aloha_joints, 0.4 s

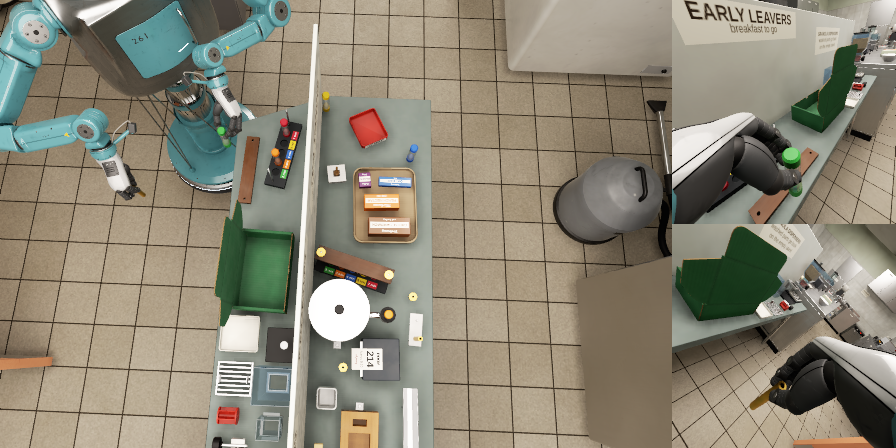R joints 33 64 -43 136 30 -95 81, 395 -306 228, 0 0 -100, 91 -43 0, 4, tips 15 35 124, 24 54 126, 6 55 125. L joints 28 25 -66 128 -6 -84 105, 384 2 186, 20 -55 -81, -93 -36 1, 17, tips 16 -29 124, 25 -61 126, 7 -60 125. Torso joints 409. Base. Camera 1091 -103 1504, -20 15 -97, 60 80 0
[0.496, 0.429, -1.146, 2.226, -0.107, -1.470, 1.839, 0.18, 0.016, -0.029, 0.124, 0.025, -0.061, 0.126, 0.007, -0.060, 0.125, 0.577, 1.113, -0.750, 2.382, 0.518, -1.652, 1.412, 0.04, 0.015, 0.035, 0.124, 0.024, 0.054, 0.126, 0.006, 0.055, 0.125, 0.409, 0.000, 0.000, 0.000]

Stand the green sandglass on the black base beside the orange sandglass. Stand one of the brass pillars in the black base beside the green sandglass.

[0.546, 0.399, -1.063, 1.972, -0.088, -1.374, 1.886, 0.02, 0.018, -0.044, 0.120, 0.023, -0.049, 0.122, 0.007, -0.056, 0.123, 0.577, 1.114, -0.749, 2.383, 0.520, -1.652, 1.412, 0.00, 0.018, 0.049, 0.120, 0.022, 0.045, 0.123, 0.006, 0.050, 0.122, 0.409, 0.000, 0.000, 0.000]
